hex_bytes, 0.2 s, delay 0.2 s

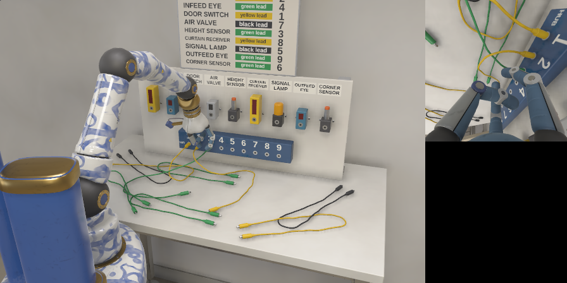R -57 659 1411, 16 96 23, 55 -28 79, 29, tips 0 28 102, 17 9 147, -17 9 147. Base. Camera 781, -1 41 91, 100 2 0

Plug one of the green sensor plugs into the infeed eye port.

69386A88D89A73DB4BCCA800800800800800800800800800800800800
